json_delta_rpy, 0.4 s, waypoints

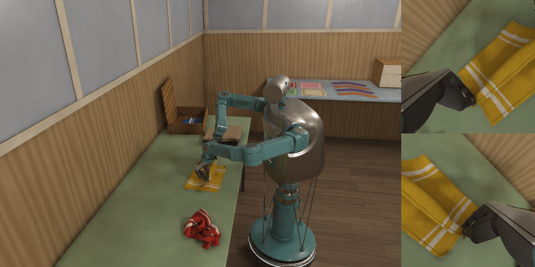R 457 -122 70, -30 12 -95, 88 -35 -32, 0, tips 15 49 121, 22 57 126, 2 52 124. L 549 119 73, -31 12 -94, -88 35 33, 0, tips 15 -39 125, 17 -53 126, 6 -45 63. Base. Camera 701 1531 1040, -8 -90 -43, -99 11 -3

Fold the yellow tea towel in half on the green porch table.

{"right": {"position": {"x": -21.2, "y": 8.3, "z": -20.0}, "rotation": {"roll": 1.7, "pitch": 4.3, "yaw": 0.0}, "thumb": {"thumb_x": 4.8, "thumb_y": 25.9, "thumb_z": -15.8}, "index": {"index_x": -2.2, "index_y": -25.9, "index_z": -13.1}, "middle": {"middle_x": 2.0, "middle_y": -10.1, "middle_z": -5.7}}, "left": {"position": {"x": -21.2, "y": 8.3, "z": -22.0}, "rotation": {"roll": 2.1, "pitch": 4.2, "yaw": 0.0}, "thumb": {"thumb_x": 5.4, "thumb_y": -38.1, "thumb_z": -21.5}, "index": {"index_x": 8.0, "index_y": 39.4, "index_z": -24.8}, "middle": {"middle_x": 0.0, "middle_y": -0.1, "middle_z": 0.0}}, "base": {"forward": 0.0, "left": 0.2, "turn_left": 0.0}}
